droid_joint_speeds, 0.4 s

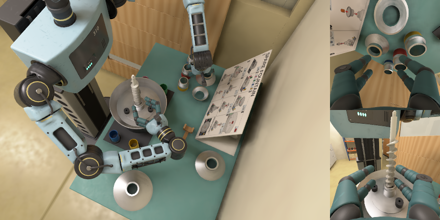R joints 47 25 -62 73 135 -112 -9, 322 -48 236, -89 46 -7, 46 89 2, 44, tips 18 -30 131, 19 30 131, -19 30 131, -19 -30 131. L joints 93 43 -118 99 -102 85 -88, 455 280 121, -6 38 -92, -84 -52 -16, 58, tips 18 37 131, 19 -37 131, -19 -37 131, -19 37 131. Torso joints 737. Base. Camera 570 -399 1143, -16 38 -91, 91 42 1

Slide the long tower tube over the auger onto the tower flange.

[-0.22, 0.86, 0.13, 0.95, -0.32, 0.17, -0.12, 0.60, 0.000, 0.000, 0.000, 0.000, 0.000, 0.000, 0.000, 0.000, 0.000, 0.000, 0.000, 0.000, 0.04, -0.13, -0.17, 0.17, -0.06, 0.33, -0.21, 0.47, 0.000, 0.000, 0.000, 0.000, 0.000, 0.000, 0.000, 0.000, 0.000, 0.000, 0.000, 0.000, 0.000, 0.000, 0.000, 0.000]
